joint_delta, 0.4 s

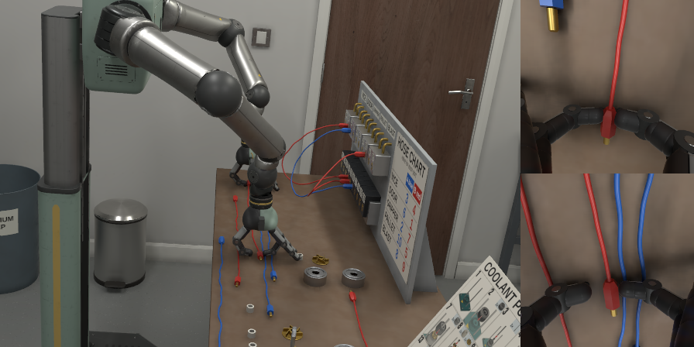R joints 76 47 -117 99 -53 -17 137, 453 -284 0, 5 -2 -100, 100 2 5, 25, tips 0 -24 128, 23 98 134, 0 18 129, -23 101 130. L joints 76 41 -118 102 -53 -21 149, 442 224 0, 6 1 -100, -100 -1 -6, 8, tips 0 15 127, 23 -92 138, 0 -10 130, -23 -90 138. Torso joints 888. Base. Camera 314 -1883 818, 7 94 -34, 99 -4 9

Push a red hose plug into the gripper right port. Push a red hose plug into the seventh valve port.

R506507503512489500505514t500496504i500503497m500511507r500502499 L498495500489493517499492t500484487i500503502m500522488r500507504 B500500500
